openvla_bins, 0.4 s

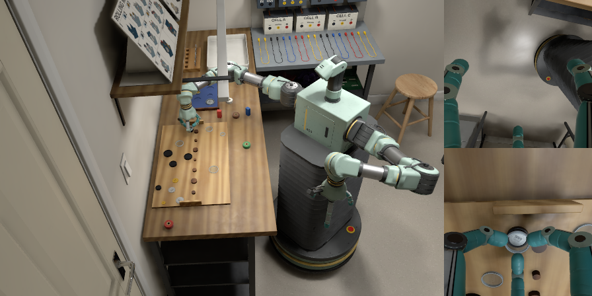R -173 -107 2140, 7 70 71, 86 32 -40, 29, tips 0 -24 132, 20 10 132, -19 10 132. L 409 223 1494, 7 71 71, -66 -50 56, 142, tips 0 82 147, 71 -41 147, -71 -41 147. Base. Camera 1451, -6 -71 -71

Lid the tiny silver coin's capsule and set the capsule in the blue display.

129 134 134 128 128 128 25 128 128 128 128 128 128 128 128 128 128 128 128 128 128 128 255 128 128 128 128 128 128 128 128 128 128 128 128
